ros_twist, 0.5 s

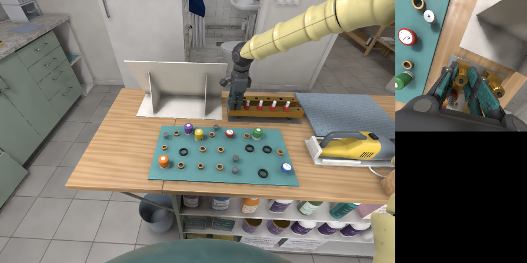R 829 -203 80, 0 0 -100, 100 1 0, 24. Base. Camera 131 -4 622, 70 -3 -72, -4 -100 0

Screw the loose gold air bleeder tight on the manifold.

twist: {linear: {x: 0.000, y: 0.001, z: 0.000}, angular: {x: 0.00, y: 0.00, z: 0.48}}
gripper: {position: 0.036}
cmd_vel: {linear: {x: 0.000, y: 0.000}, angular: {z: 0.000}}
